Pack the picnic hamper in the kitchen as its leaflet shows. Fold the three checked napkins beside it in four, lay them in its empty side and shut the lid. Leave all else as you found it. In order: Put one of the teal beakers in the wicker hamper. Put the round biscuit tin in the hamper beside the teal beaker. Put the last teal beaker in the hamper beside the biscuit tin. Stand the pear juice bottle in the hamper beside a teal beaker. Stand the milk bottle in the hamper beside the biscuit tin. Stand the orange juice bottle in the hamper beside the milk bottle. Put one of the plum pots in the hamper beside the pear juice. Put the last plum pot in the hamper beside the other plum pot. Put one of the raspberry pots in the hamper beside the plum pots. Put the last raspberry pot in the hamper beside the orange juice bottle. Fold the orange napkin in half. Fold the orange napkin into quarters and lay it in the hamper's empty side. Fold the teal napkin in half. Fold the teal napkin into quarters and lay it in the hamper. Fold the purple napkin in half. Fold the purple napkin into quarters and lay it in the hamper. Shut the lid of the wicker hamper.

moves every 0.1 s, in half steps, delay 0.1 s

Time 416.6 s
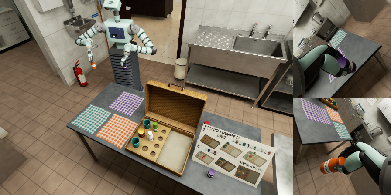C545 R338726630500600500506500400024t513520604i517555605m504558605e285701706 L430730608500600500551500586030t512483604i516440605m503441605e508711651

B503451565
B504448569
B504446572
B504443576
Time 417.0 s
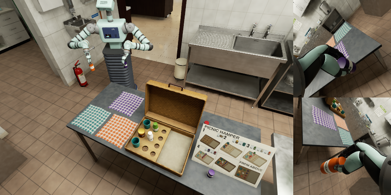C545 R336726621500600500527500404024t513520604i517555605m504558605e269701684 L431730619500600500533500595029t510482604i519441605m503440605e498711675

B504442578
B504440580
B504439581
B505438582
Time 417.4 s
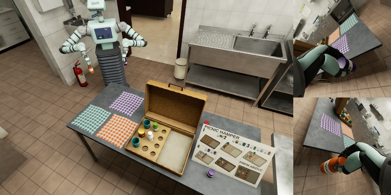C545 R336726610500600500549500413024t513520604i517555605m504558605e257701656 L429730631500600500509500600029t510482604i519441605m503440605e481711702

Lt505468488 B505439582
B504439582
B504439582
B505440580
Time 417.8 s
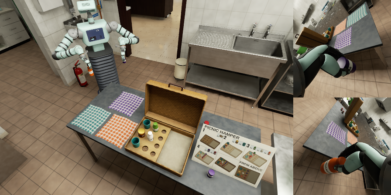C545 R339726600500600500567500426024t513520604i517555605m504558605e251701623 L425730641500600500486500599029t510482604i519441605m503440605e456711724

B505441579
B504443576
Lt506468488 B503445573
B503447570
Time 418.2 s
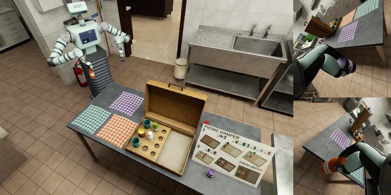C545 R345726588500600500585500447024t513520604i517555605m504558605e254701590 L417730651500600500460500592029t510482604i519441605m503440605e428711739

B503450567
B503454562
B503457557
B502461552
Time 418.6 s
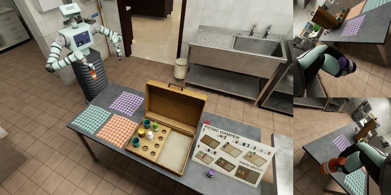C545 R351726582500600500593500463024t513520604i517555605m504558605e262701564 L410730657500600500444500583030t512483604i519441605m503440605e402711746

B501464548
B501468542
B501473536
B501478530
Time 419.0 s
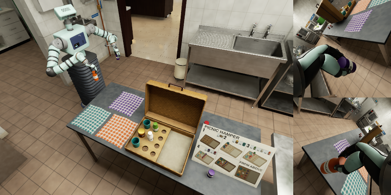C545 R357726577500600500598500479024t513520604i517555605m504558605e271701547 L403730661500600500431500573030t512483604i519441605m503440605e382711748

B501483523
B500487517
B500492510
hold
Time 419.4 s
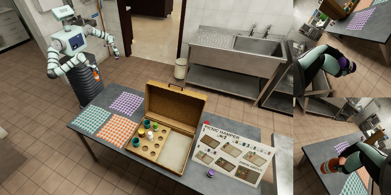C545 R360726576500600500599500485024t513520604i517555605m504558605e277701539 L401730662500600500427500568030t512483604i519441605m503440605e373711748

B500497501
B500491500
B500484499
B500478499
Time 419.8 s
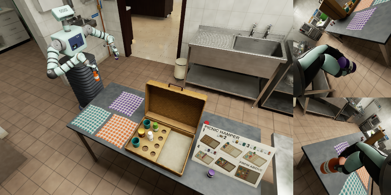C545 R360726575500600500599500486024t513520604i517555605m504558605e277701536 L400730661500600500426500568030t512483604i519441605m503440605e371711746

B500472500
B500466500
B500460500
R498496501500498500500 B500455499
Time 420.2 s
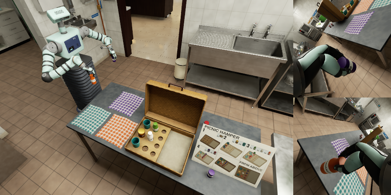C545 R353726562500600500599500486024t513520604i517555605m504558605e271701525 L394730648500600500426500568030t512483604i519441605m503440605e366711734

R497496500 B500451499
B500446500
B500441500
B500438499
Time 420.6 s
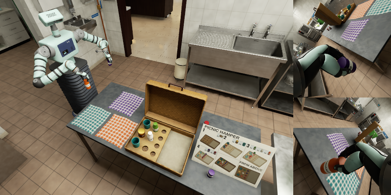C545 R344726541500600500599500486024t513520604i517555605m504558605e262700506 L384730628500600500426500568030t512483604i519441605m503440605e356711715

B500435499
B500432499
B500431499
B500430500
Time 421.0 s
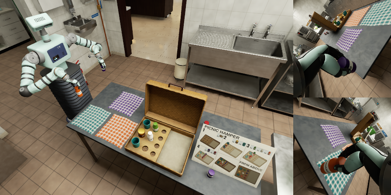C545 R330726514500600500599500486024t513520604i517555605m504558605e249700480 L371730600500600500427500568030t512483604i519441605m503440605e344711688

Lt505467487i498522492m501513495 B500429500
B500428499
B500429499
B500431499
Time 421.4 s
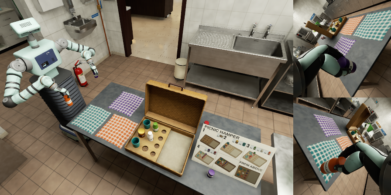C545 R316726485500600500599500486024t513520604i517555605m504558605e235700451 L357730571500600500427500568030t513483604i517441605m503441605e331711660

B500433499
B500434499
B500437500
B500441500
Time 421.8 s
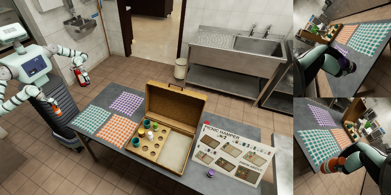C545 R303726458500600500599500486024t513520604i517555605m504558605e222700424 L344730544500600500427500568030t514483604i517441605m503441605e318711632

B500445499
B500450499
B500455500
Lt502467488i499521493m501512496 B500459500
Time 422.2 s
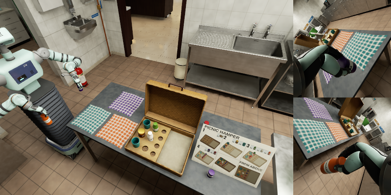C545 R292726436500600501599500485024t513520604i517555605m504558605e211700401 L333730522500600500427500568030t514483604i517441605m503441605e307711610

B500465500
B500471500
B500477499
B500483499
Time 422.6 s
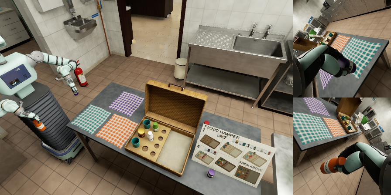C545 R286726423500600501599500485024t513520604i517555605m504558605e204701387 L327730508500600500427500568030t514483604i516440605m503441605e300711595

B500489500
hold
hold
Lt501467487
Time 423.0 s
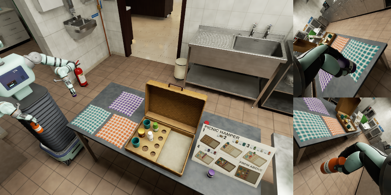C545 R284726419500600500599500485024t513520604i517555605m504558605e201701382 L325730505500600500427500569030t514483604i516440605m503441605e298711591

hold
hold
Rt504532487m500486494
hold
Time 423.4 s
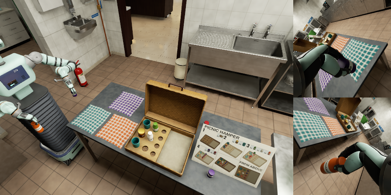C545 R284726420500600500599500485024t513520604i517555605m504558605e201700382 L326730506500600500427500569030t512483604i516441605m503440605e298711591

hold
hold
hold
B500497503
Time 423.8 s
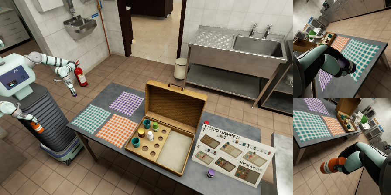C545 R284726420500600500599500485024t513520604i517555605m504558605e201700382 L326730505500600500427500569030t512483604i516441605m503440605e298711591

B500493509
B500488516
B500482523
B500477530
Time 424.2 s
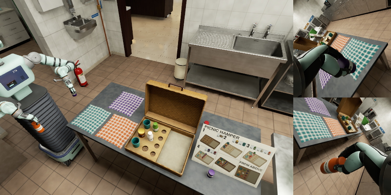C545 R286726420500600500599500489024t513520604i517555605m504558605e203700380 L324730507500600500425500566030t512483604i516441605m503440605e294711590

B500473536
B500468541
B500463547
B501459553
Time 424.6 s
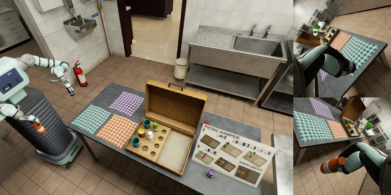C545 R290726417500600500600500501024t513520604i517555605m504558605e212700369 L318730508500600500418500557030t512483604i516441605m503440605e280711588

B502456558
B502452562
B501449566
B502446570
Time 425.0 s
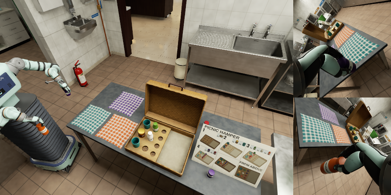C545 R298726414500600500598500519024t513520604i517555605m504558605e229701353 L308730509500600500409500540030t512483604i516441605m503440605e257711581

Rt502532487 B502443574
B502442577
B503440579
B503438580
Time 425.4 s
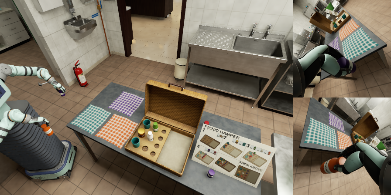C545 R308726413500600500591500541024t513520604i517555605m504558605e255701338 L296730508500600500402500518030t512483604i516441605m503440605e230711567

B503437581
B503436583
B503436583
B503437582
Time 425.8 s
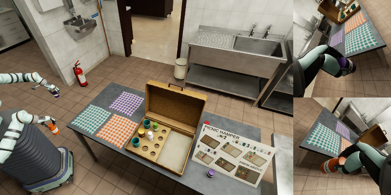C545 R319726415500600500578500563024t513520604i517555605m504558605e286701329 L284730503500600500400500493030t512483604i516441605m503440605e205711543

B503438581
B503439579
B503440577
B503443574
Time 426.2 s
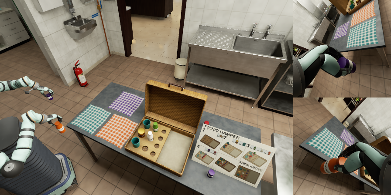C545 R329726419500600500560500580024t513520604i517555605m504558605e319701328 L273730495500600500405500468030t512483604i516441605m503440605e187711515

B502445572
B502448568
Lt502467488i501521493 B502451564
B501454559
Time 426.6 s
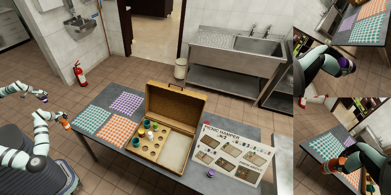C545 R337726424500600500541500591024t513520604i517555605m504558605e348701334 L266730487500600500414500448030t512483604i516441605m503440605e177711487

B501458554
B501462549
B501467544
B500472538
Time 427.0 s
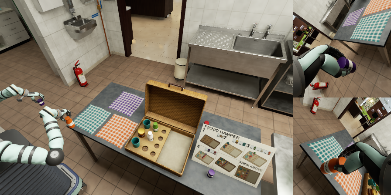C545 R342726429500600500525500597024t513520604i517555605m504558605e368701342 L262730480500600500424500435029t509482604i519441605m504439605e174711464

B500476531
Lt506468488 B500480525
B500485519
B500491512
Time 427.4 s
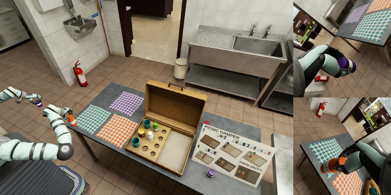C545 R345726433500600500516500599024t513520604i517555605m504558605e380701349 L260730476500600500430500428029t509482604i519441605m504439605e174711450

Lt507467488 B500496505
B500497501
B501494500
B502489500
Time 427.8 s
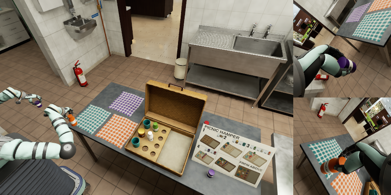C545 R345726434500600500515500599024t513520604i517555605m504558605e382701350 L259730475500600500431500427030t511482604i519441605m504440605e174711447

B503483500
B504477500
B505472500
Lt506467488m500513496 B506467500
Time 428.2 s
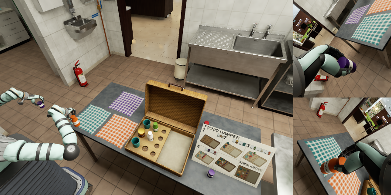C545 R353726431500600500515500599024t513520604i517555605m504558605e389700348 L268730472500600500431500427030t511483604i519441605m504440605e182711445

B506462500
B507458500
B508454500
B508450500
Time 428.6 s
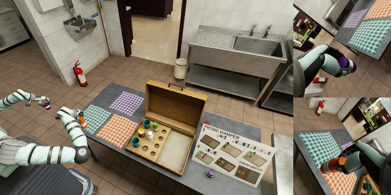C545 R370726426500600500515500599024t513520604i517555605m504558605e406701344 L284730467500600500431500427030t513483604i519441605m504440606e197711440

B509446500
B510443500
B510439500
B511437500
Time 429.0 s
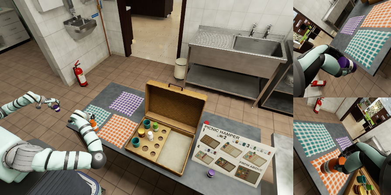C545 R394726419500600500515500599024t513520604i517555605m504558605e429700337 L309730460500600500431500427030t513483604i519441605m504440606e221711433

B511434500
B511432500
B512431500
B512430500
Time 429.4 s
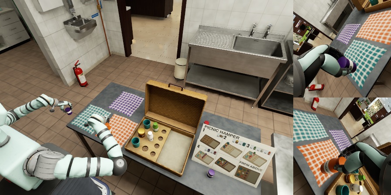C545 R420726411500600500515500599024t513520604i517555605m504558605e457701328 L334730453500600500431500427030t513483604i519441605m504440606e249711425

B512429500
B512429500
B512429501
B512429501
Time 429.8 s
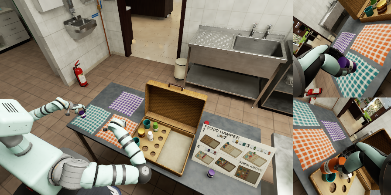C545 R454726401500600500515500599024t513520604i517555605m504558605e488700319 L369730442500600500431500427030t513483604i519441605m504440606e280711416

B512431500
Lt505467487 B512432500
B511433500
B510436500
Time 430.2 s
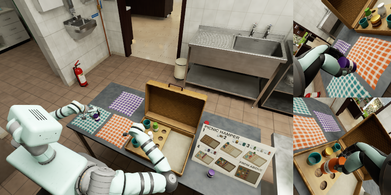C545 R485726392500600500514500599024t513520604i517555605m504558605e518700310 L399730434500600500432500427030t514483604i519441605m504441606e310711407

B510439500
B510441500
B510444500
B509448500
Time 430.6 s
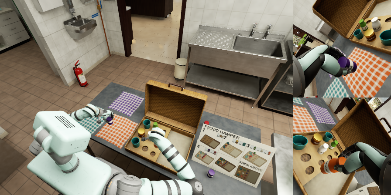C545 R511726384500600500514500599024t513520604i517555605m504558605e545700302 L425730425500600500432500427029t515483604i519441605m504441605e337711399

B508452500
B507456500
B507460500
B506465500
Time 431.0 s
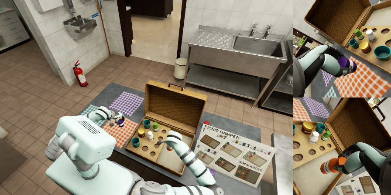C545 R532726378500600500514500599024t513520604i517555605m504558605e567700296 L446730420500600500432500427029t515483604i519441605m504441605e358711392

B505470501
B504475501
B504480500
B503486500
